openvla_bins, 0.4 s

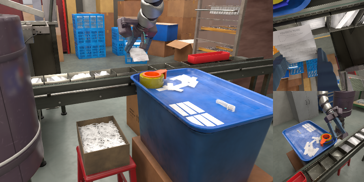R -40 -207 1044, -35 35 87, -91 9 -40, 81. Camera 1056, 1 -93 -37

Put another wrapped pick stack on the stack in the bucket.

84 140 168 137 126 131 174
